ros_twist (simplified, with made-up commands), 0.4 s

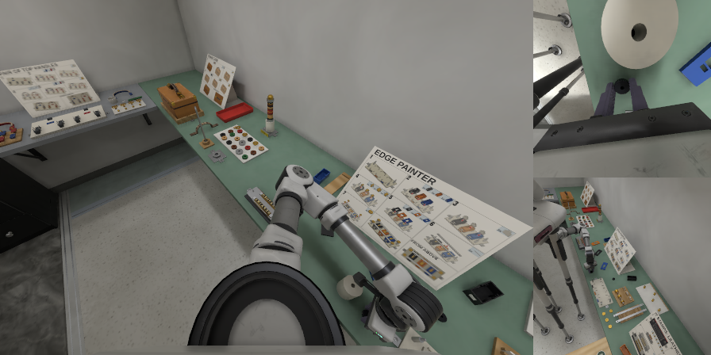R 288 -297 27, -1 -1 -100, 79 -62 0, 26. Base. Head 0 49. Camera 248 0 684, 66 0 -75, 0 -100 0

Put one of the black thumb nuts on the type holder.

twist: {linear: {x: 0.028, y: 0.006, z: 0.211}, angular: {x: 0.01, y: 0.00, z: 1.11}}
gripper: {position: 0.000}
cmd_vel: {linear: {x: 0.000, y: 0.000}, angular: {z: 0.000}}
head: {pan: 0.00, tilt: 0.00}
